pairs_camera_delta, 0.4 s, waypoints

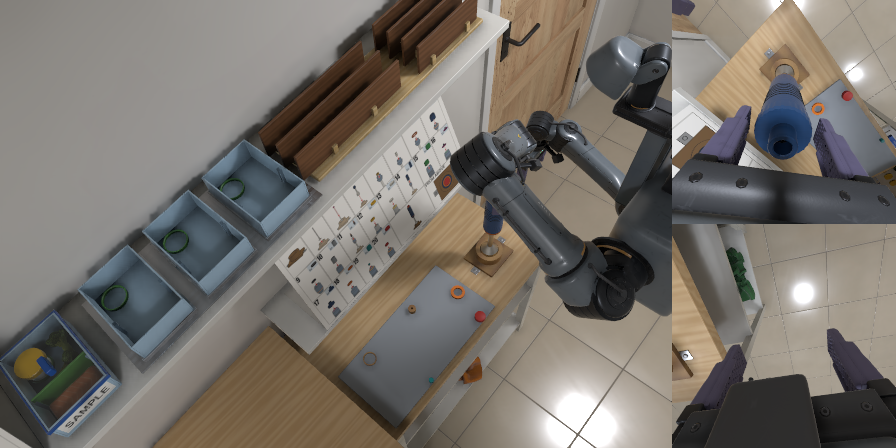R 636 -185 1842, 16 51 85, 67 -69 28, 94. L 443 -70 1551, 16 50 85, -8 87 -49, 71. Base. Camera 1694, -16 -51 -85

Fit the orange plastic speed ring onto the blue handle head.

R: position x=+0 y=+0 z=+0 | L: position x=-21 y=+1 z=+2 rotation rx=+0.0 ry=+0.1 rz=+0.0
